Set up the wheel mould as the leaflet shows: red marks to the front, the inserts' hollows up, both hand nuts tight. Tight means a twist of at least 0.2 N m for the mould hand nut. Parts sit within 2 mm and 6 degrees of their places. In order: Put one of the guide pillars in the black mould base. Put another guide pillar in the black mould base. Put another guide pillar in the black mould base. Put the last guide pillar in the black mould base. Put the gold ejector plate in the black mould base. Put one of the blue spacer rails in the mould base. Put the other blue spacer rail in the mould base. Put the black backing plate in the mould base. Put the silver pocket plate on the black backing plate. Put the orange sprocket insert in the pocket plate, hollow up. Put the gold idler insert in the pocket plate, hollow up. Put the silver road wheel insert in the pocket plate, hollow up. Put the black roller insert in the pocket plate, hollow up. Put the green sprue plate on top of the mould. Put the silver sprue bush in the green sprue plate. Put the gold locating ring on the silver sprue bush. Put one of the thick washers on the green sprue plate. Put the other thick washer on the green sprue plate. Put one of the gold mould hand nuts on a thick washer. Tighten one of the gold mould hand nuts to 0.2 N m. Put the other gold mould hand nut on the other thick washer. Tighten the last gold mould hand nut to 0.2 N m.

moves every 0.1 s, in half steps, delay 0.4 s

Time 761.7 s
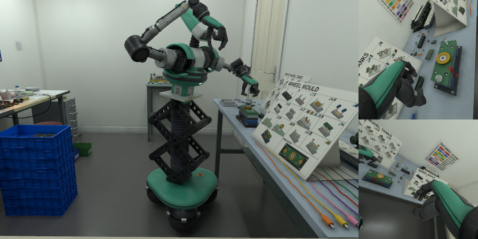C516 R545496530501600500597499475024t515527625i523566626m506567625r490540566l479539559e454498535 L614564604504600500429503570021t517478606i517428607m506457574r490460566l478461560e622532705

L567506589
L564504593
L558506594
L554504596
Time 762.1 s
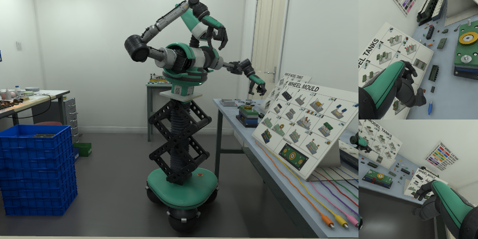C516 R545496530501600500597499475024t515527625i523566626m506567625r490540566l479539559e453498535 L629566622504600500429502570021t517478606i517428607m506457574r490460566l478461560e614525727

L549506599
L546506600
L540506603501500502500
L534504604
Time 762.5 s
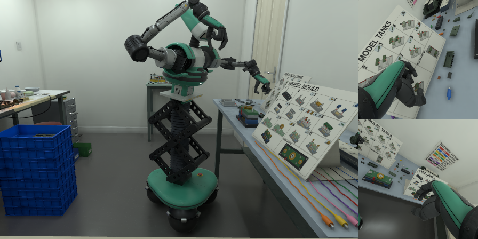C516 R545496530501600500597499475024t515527625i523566626m506567625r490540566l479539559e453498535 L643567641502600500429502570021t517478606i517428607m506457574r490460566l478461560e601517743

L531504606e443468529
L526506606e448472521
L524506607e452476517
L523506608501500502500e458482514
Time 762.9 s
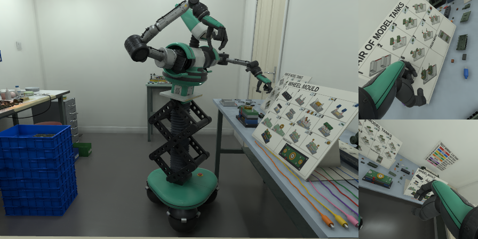C516 R545496530501600500597499475024t515527625i523566626m506567625r490540566l479539559e453498535 L653568663502600500429501570021t517478606i517428607m506457574r490460566l478461560e588508752

L523510606e467492511
L521524602
L516542584
L511562553501500502500
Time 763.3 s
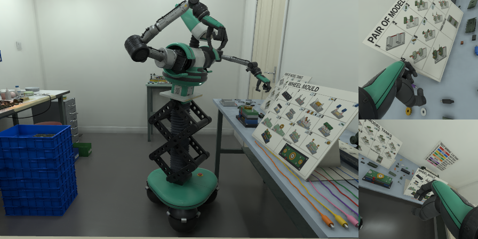C516 R545496530501600500597499475024t515527625i523566626m506567625r490540566l479539559e454498535 L659570686501600500429501570021t517478606i517428607m506457574r490460566l478461560e578502756

L506566524
L504556507
L501534502
L497514499
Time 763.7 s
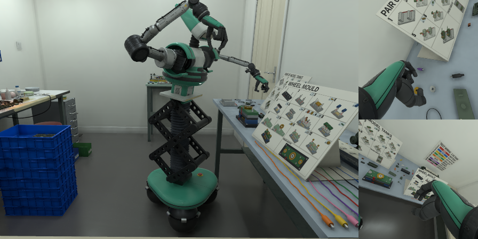C516 R545496530501600500597499475024t515527625i523566626m506567625r490540566l479539559e454498535 L663576706501600500428501570021t517478606i517428607m506457574r490460566l478461560e576503757

L497502499
hold
hold
hold
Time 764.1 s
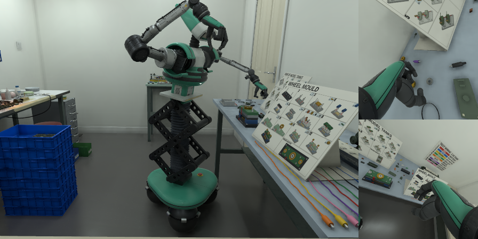C516 R545496530501600500597499475024t515527625i523566626m506567625r490540566l479539559e454498535 L664587707500600500429500570021t517478606i517428607m506457574r490460566l478461560e578504757

hold
hold
L496516489
L491532480
L491538480
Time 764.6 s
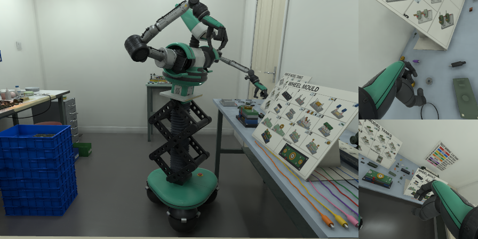C516 R545496530501600500597499475024t515527625i523566626m506567625r490540566l479539559e454498535 L664587707500600500429500570021t517478606i517428607m506457574r490460566l478461560e578504757

L495534487
L498528492
L499522498
L500512500
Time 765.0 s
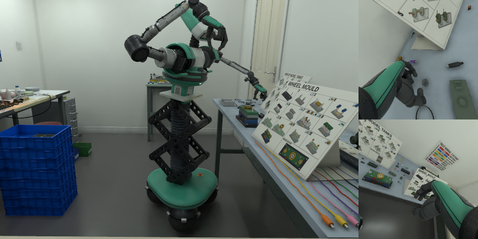C516 R545496530501600500597499475024t515527625i523566626m506567625r490540566l479539559e454498535 L662592704500600500429500570021t517478606i517428607m506457574r490460566l478461560e580505756

hold
hold
hold
Lt500495500i500505500
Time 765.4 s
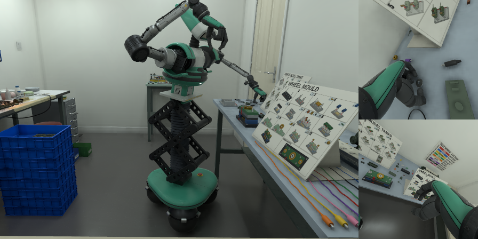C516 R545496530501600500597499475024t515527625i523566626m506567625r490540566l479539559e454498535 L662597703500600500429500570021t517478606i517428607m506457574r490460566l478461560e582507755

hold
Li500505500
Li501505500
Lt500498500i500505500
Li501505500
Lt501497500i501505500
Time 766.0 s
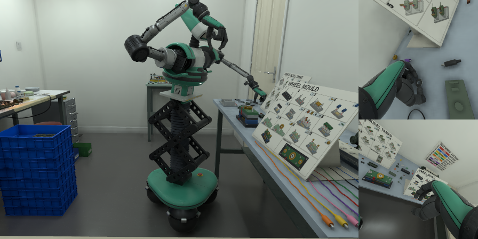C516 R545496530501600500597499475024t515527625i523566626m506567625r490540566l479539559e454498535 L662597703500600500429500570014t517474606i517433607m506457574r490460566l478461560e582507755

Lt501500500i500501500
Lt500498499i500502499m500500499r500500499l501500499
Lt500497498i500503498m500500497r500500497l501500497
hold
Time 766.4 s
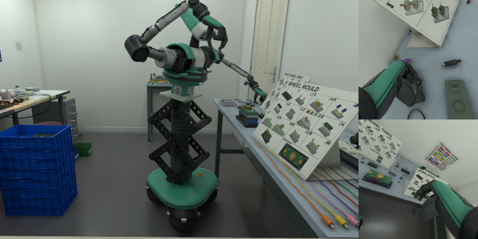C516 R545496530501600500597499475024t515527625i523566626m506567625r490540566l479539559e454498535 L662597703500600500429500570010t517472607i518438608m507457574r490460566l478461560e582507755

Lt500496499i501505498m500500497r500500497l501500497
Lt500497499m500500497r500500497l501500497
Lm500500497r500500497
hold
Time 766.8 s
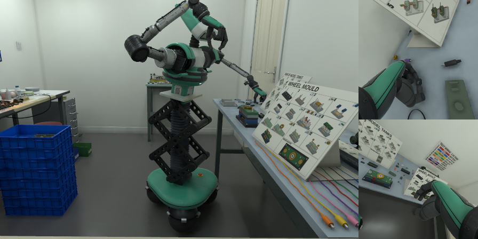C516 R545496530501600500597499475024t515527625i523566626m506567625r490540566l479539559e454498535 L662597703500600500429500570009t517471606i518438608m507457572r490460564l479461557e582506755

L500492500m500500497r500499498l500499498
L500474500
L496456489
L486450466m500499498r499499498l500499499
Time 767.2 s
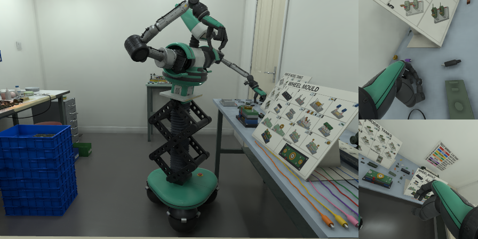C516 R545496530501600500597499475024t515527625i523566626m506567625r490540566l479539559e454498535 L662597703500600500429500570009t518471607i518437608m507457568r490460561l479461555e582506755

L476452440
L469458421
L465464410
L464464405r500498499
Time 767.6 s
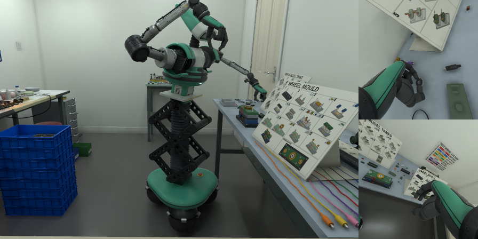C516 R545496530501600500597499475024t515527625i523566626m506567625r490540566l479539559e454498535 L661589700500600500429500570009t518471607i518437608m507456566r490459559l479460553e580504756

L464464405
L464464405498500501500
L465464405
L465462405
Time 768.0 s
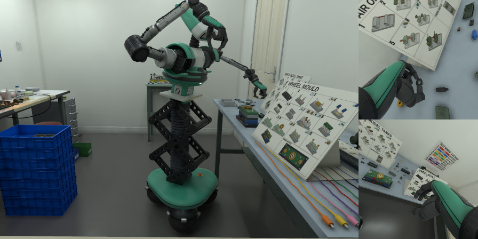C516 R545496530501600500597500475024t515527625i523566626m506567625r490540566l479539559e454498535 L653581682500600501429500570009t518471607i518437608m507456565r490459558l479459552e581503755

L463464406
L462468405
L463472402
L463474402e571542443
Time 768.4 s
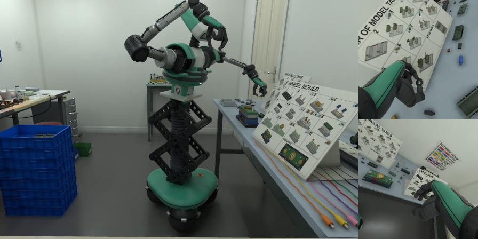C516 R545496530501600500597499475024t515527625i523566626m506567625r490540566l479539559e454498535 L645573662500600500429500570009t518471607i518437608m507456565r490457557l479459552e588508752

L463476402
L463478402
L461482403
L461486403
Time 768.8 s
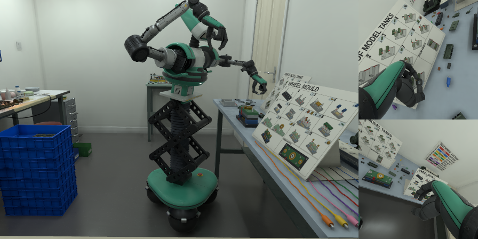C516 R545496530501600500597499475024t515527625i523566626m506567625r490540566l479539559e454498535 L637567641500600500429500570009t518471607i518437608m507456565r490457557l479459552e602517742

L460490401
L460492401e544520388
L460496401e534512386
L460498401e524510385
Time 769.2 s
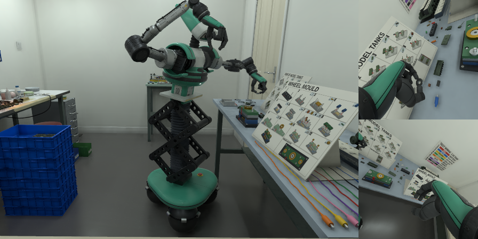C516 R545496530501600500597499475024t515527625i523566626m506567625r490540566l479539559e454498535 L628563620500600500429500570009t518471607i518437608m507456565r490457557l479459552e616525723

L460500401e513510386
L460504401e503508389
L460504401
L461504403
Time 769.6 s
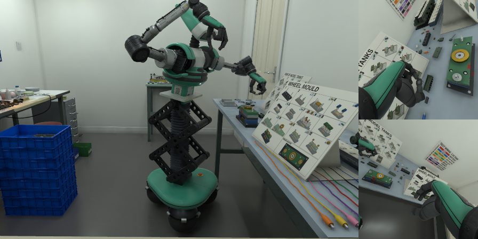C516 R545496530501600500597500475024t515527625i523566626m506567625r490540566l479539559e454498535 L619562599500600500429500570009t518471607i518437608m507456565r490457557l479459552e624529698

L461504403
L463504402
L464508408e469490410
L469514421499500498500
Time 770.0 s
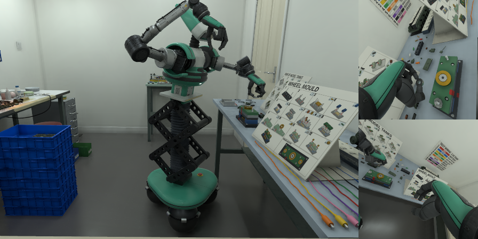C516 R545496530501600500597500475024t515527625i523566626m506567625r490540566l479539559e454498535 L611562578500600500429500570009t518471607i518437608m507456565r490457557l479459552e623530674

L479522445
L490530473
L499528494
hold
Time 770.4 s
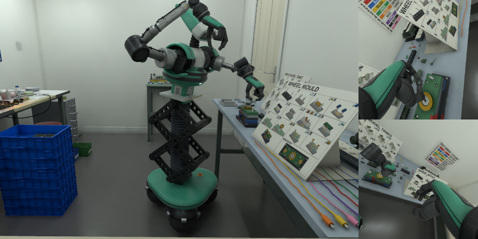C516 R545496530501600500597500475024t515527625i523566626m506567625r490540566l479539559e454498535 L603564558501600501429500570009t518471607i518437608m507456565r490457557l479459552e616529654

hold
hold
L500500500
Lt499498498
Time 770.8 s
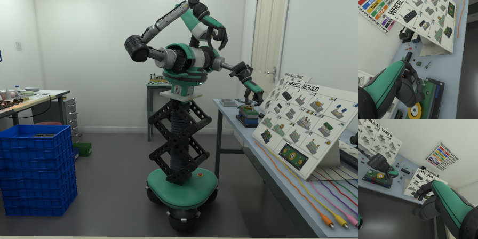C516 R545496530501600500597500475024t515527625i523566626m506567625r490540566l479539559e454498535 L601570555501600500429500570009t518471607i518437608m507456565r490457557l479459552e614531652

hold
hold
L503500501497500504500
L505502502495500507500
L504506503497500506500
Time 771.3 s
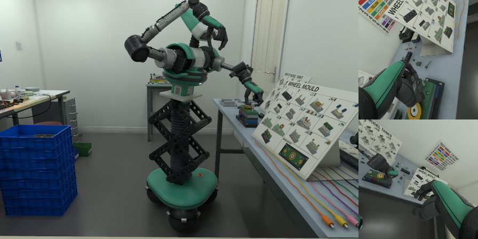C516 R545496530501600500597499475024t515527625i523566626m506567625r490540566l479539559e454498535 L601570555501600500429500570009t517471607i518437608m507456565r490457557l479459552e614531652

L501508502
L500506500
L500506500
L500506500
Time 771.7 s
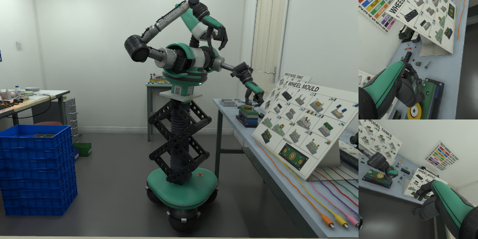C516 R545496530501600500597499475024t515527625i523566626m506567625r490540566l479539559e454498535 L602570555497600498429499570009t517471607i518437608m507456565r490457557l479459552e614532653

L500506500
hold
hold
hold
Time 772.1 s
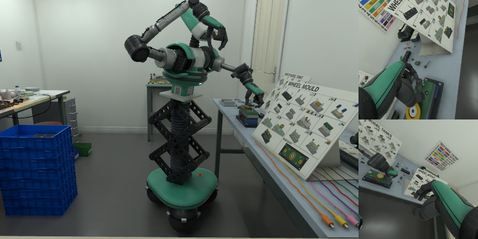C516 R545496530501600500597499475024t515527625i523566626m506567625r490540566l479539559e454498535 L602572555497600498429499570009t517471607i518437608m507456565r490457557l479459552e614533654

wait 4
L501512502
L501524502
L500522500
L500514500
hold
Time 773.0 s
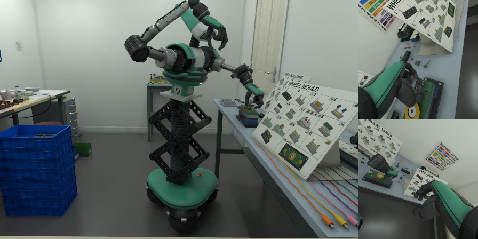C516 R545496530501600500597499475024t515527625i523566626m506567625r490540566l479539559e454498535 L602572555497600498429499570009t517471607i518437608m507456565r490457557l479459552e614534654

hold
hold
hold
hold
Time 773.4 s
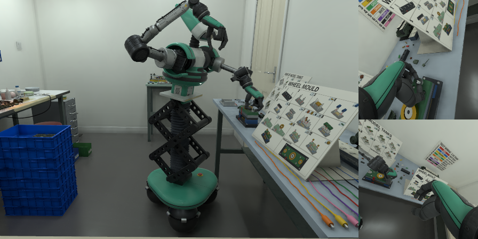C516 R545496530501600500597499475024t515527625i523566626m506567625r490540566l479539559e454498535 L602576555497600498429499570009t517471607i518437608m507456565r490457557l479459552e614535654

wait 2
L500502500t499499499i500503499
Lt499500500i500501500
Lt500501500i500499500
Lt500502500i500498500
Lt500503500i500497500
Lt500504500i500496500
Lt500505501i499493500m500501504r500500502l500501502
Lt500504500m500500506r500503504l501502503
Lt500502500m500501507r500503504l500501505
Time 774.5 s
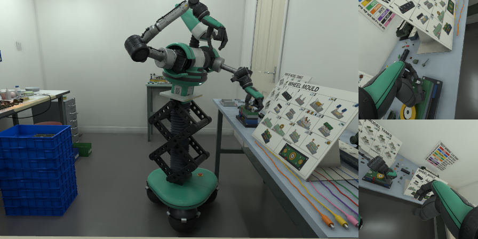C516 R545496530501600500597499475024t515527625i523566626m506567625r490540566l479539559e454498535 L602577555497600498429499570012t517473607i518436608m507456565r490457557l479459552e613535654

Lm500500505r500501502
Lm500500504r500500502l500500503
Lr500500502
Ll501500502
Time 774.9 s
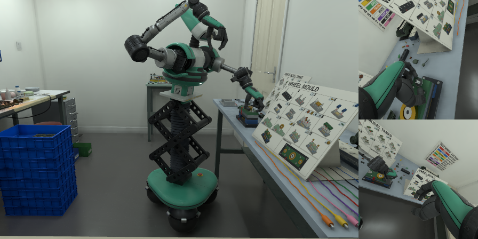C516 R545496530501600500597499475024t515527625i523566626m506567625r490540566l479539559e454498535 L602577555497600498429499570020t517478607i517429608m507456570r490460561l479461555e613535654

Lr500500502
Lr500500502
L500490500r500500502
L500472500r500500502
L502458508
L508450519e517476514
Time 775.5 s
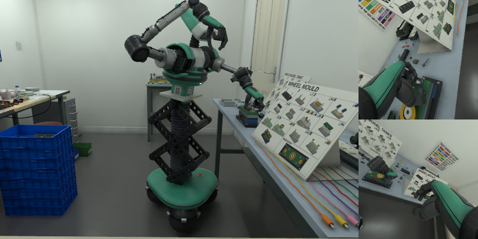C516 R545496530501600500597499475024t515527625i523566626m506567625r490540566l479539559e454498535 L602577555497600498429499570020t517478607i517429608m507456574r490460564l479461559e613535654

L519454540e523478533
L530464563e530488559
L535474577e529494571
L533480573e525496571
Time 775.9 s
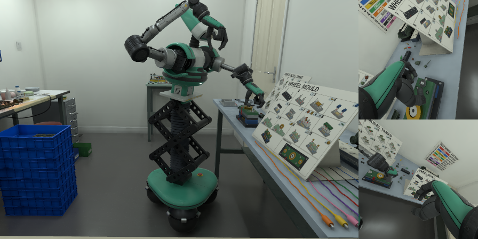C516 R545496530501600500597499475024t515527625i523566626m506567625r490540566l479539559e454498535 L603569556497600498429499570020t517477607i517429608m507456574r490460566l479461560e615532655

L528482560
L519490544
L512494526502500499500
L506496511
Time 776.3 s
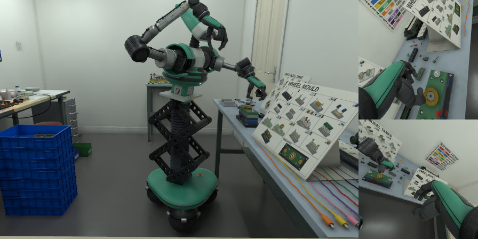C516 R545496530501600500597499475024t515527625i523566626m506567625r490540566l479539559e454498535 L610563571497600497429500570020t517477607i517429608m507456574r490460566l479461560e621530669

hold
hold
hold
Lt500502503i500497505m499500504
